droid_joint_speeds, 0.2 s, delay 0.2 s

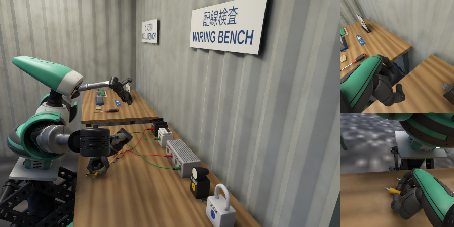R joints 127 55 -125 129 -49 89 101, 250 -201 10, -18 -39 -90, -87 49 -3, 0, tips 19 35 105, 19 56 107, 7 44 66, -9 40 58, -21 40 53. L joints 150 85 -118 121 -119 92 -70, 513 406 173, 40 -14 -90, -34 -94 0, 15, tips 17 -26 107, 17 -68 108, 6 -44 74, -10 -40 66, -21 -39 59. Torso joints 176. Base. Camera 242 -1192 625, 32 90 -30, 95 -32 5

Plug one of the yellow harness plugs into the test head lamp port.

[0.28, 0.08, 0.12, -0.01, -0.39, 0.58, -0.84, 1.00, -0.001, 0.017, -0.007, 0.000, -0.010, -0.008, 0.000, 0.005, -0.008, -0.005, 0.003, -0.002, -0.001, 0.006, -0.004, -0.01, 0.00, -0.01, 0.01, -0.01, -0.01, 0.01, 0.84, 0.000, 0.000, 0.000, 0.000, 0.000, 0.000, 0.000, 0.000, 0.000, 0.000, 0.000, 0.000, 0.000, 0.000, 0.000, 0.004, 0.000, 0.000, 0.00]
